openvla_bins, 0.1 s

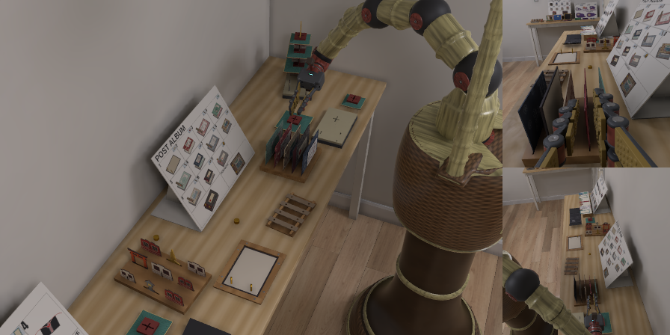R 163 -212 2163, -40 78 -48, -91 -27 33, 18. Base. Camera 1447, -1 -74 -67

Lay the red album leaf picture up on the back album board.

128 128 128 128 128 128 34 128 128 128
